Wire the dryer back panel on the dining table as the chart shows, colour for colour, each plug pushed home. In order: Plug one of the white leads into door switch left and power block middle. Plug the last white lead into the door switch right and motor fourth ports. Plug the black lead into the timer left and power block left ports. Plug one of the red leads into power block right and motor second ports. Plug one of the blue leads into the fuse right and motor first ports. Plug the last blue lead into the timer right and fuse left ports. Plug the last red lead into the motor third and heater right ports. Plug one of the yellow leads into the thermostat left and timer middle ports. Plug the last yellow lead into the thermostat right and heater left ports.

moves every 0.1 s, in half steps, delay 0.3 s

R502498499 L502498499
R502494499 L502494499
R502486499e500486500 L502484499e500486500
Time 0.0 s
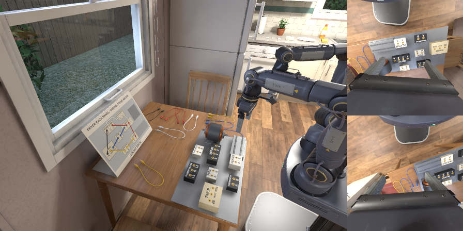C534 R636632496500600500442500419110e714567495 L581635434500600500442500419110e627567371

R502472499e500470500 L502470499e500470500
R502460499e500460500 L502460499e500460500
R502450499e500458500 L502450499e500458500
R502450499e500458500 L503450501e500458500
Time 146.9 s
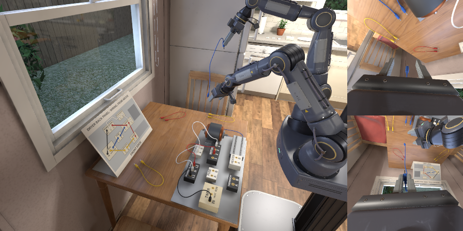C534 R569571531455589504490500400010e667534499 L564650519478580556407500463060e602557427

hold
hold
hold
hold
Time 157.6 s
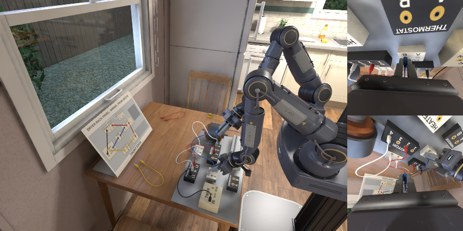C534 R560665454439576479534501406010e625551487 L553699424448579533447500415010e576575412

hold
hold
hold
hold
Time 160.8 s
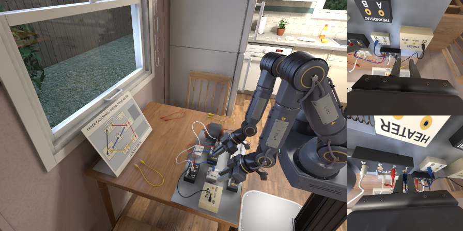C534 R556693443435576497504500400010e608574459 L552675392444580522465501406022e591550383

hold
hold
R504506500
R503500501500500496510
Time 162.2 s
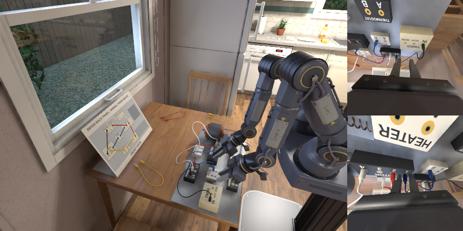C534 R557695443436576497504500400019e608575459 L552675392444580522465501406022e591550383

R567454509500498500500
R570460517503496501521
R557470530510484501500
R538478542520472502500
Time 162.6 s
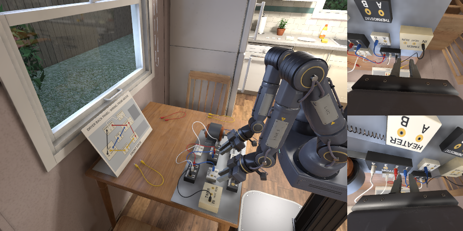C534 R566686444435576497505500400019e613567459 L552675392444580522465501406022e591550383

R526484548528464503500
R521486548531458504500
R518488548533454503500
R517488546532454506500
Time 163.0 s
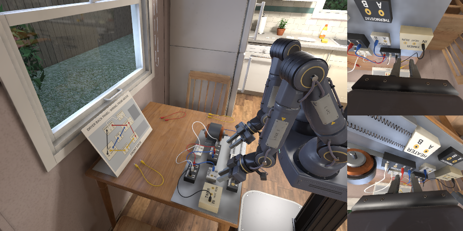C534 R577680451435576495520511403036e618559464 L552675392444580522465501406022e591550383

R516488544530454507500
R517486546532454506500
R519488545529454505500
R517488546529452505500
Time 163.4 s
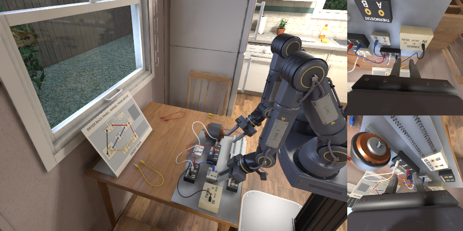C534 R580678462435575491551534421040e620556469 L552675392444580522465501406022e591550383

R516490547530452507500
R515490545530454510500
R515490545530454510500
R515492545530454510500
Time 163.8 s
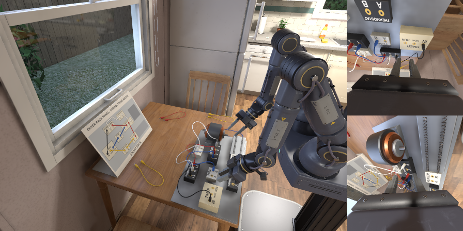C534 R584675472436575485572552454040e622553477 L552675392444580522465501406022e591550383

R512494549531454511500
R511496550532454513500
R508500550533456515500
R504502547533458515500
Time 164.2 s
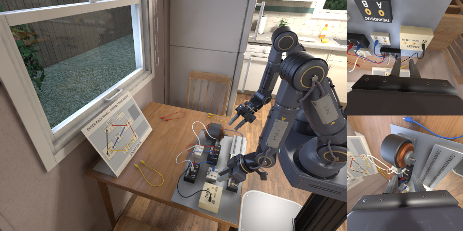C534 R587673482437575479577564495040e624552484 L552675392444580522465501406022e591550383

R498508546536460515500
R494512546537460517500
R490518544540462517500
R486522545543466520500
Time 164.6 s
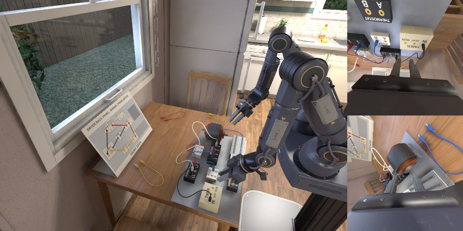C534 R587674493436573477564567536040e622554488 L552675392444580522465501406022e591550383

R481526541548472519500
R480528539554476518500e449562454
R480532536561480514500
R478536533563482510500
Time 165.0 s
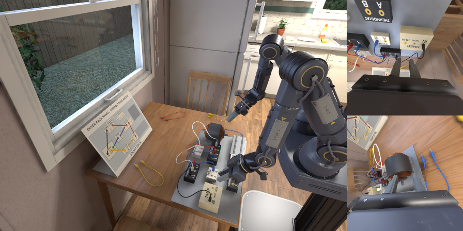C534 R584678503432571482541557571040e615562488 L552675392444580522465500406022e591550383

R478540526557486504500
R479546523550490501500
R481544515535494499500
R485538507518500498500
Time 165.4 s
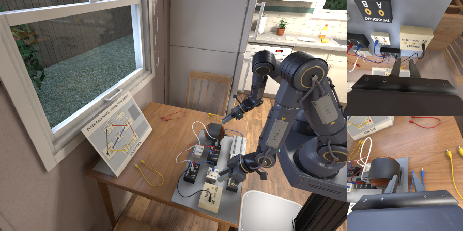C534 R579686510427568502523522595040e604577476 L552675392444580522465500406022e591550383

R493522504
hold
R503500501
hold
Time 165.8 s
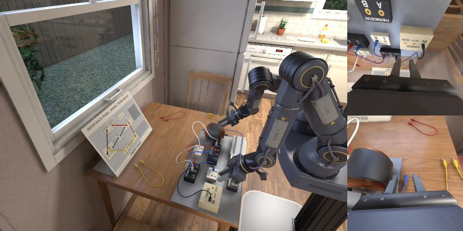C534 R575695513427567514520501598040e600591463 L552675392444580522465501406022e591550383

R502500499500500500489
R498508501502504503500
R494516502504508507500
R492526503504510510500
R490534504503512512500
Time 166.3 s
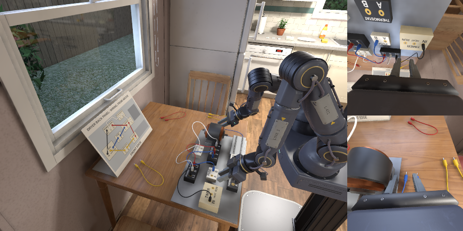C534 R575696513427567515521500598040e600592463 L552675392444580522465501406022e591550383

R492534503503510508500
R494528502502504503500
R497520502
R499510503
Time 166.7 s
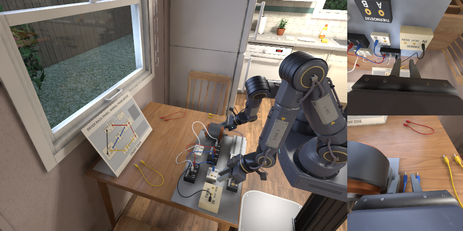C534 R573702513424561523529500596029e598601460 L552675392444580522465501406022e591550383

hold
hold
R502500499500500500471
hold
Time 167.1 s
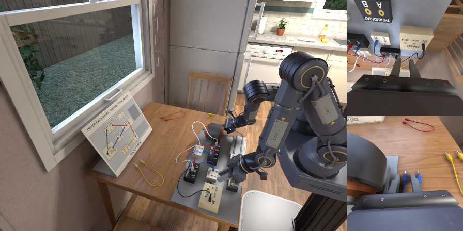C534 R572706514424560524529499596029e598606460 L552675392444580522465501406022e591550383

hold
hold
hold
hold
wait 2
